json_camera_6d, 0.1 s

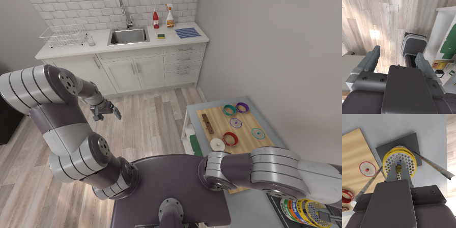R 637 420 478, 21 53 82, 6 83 -55, 13. L -357 21 676, 0 55 83, 100 -5 3, 94. Base. Camera 806, 0 -55 -83
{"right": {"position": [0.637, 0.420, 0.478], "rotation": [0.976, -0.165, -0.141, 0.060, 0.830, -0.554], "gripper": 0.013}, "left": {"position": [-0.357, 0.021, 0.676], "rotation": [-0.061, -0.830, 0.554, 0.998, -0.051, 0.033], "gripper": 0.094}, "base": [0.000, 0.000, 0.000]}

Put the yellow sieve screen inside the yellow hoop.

{"right": {"position": [0.641, 0.419, 0.479], "rotation": [0.975, -0.165, -0.147, 0.057, 0.830, -0.554], "gripper": 0.000}, "left": {"position": [-0.358, 0.021, 0.676], "rotation": [-0.061, -0.830, 0.554, 0.998, -0.051, 0.032], "gripper": 0.094}, "base": [0.000, 0.000, 0.000]}
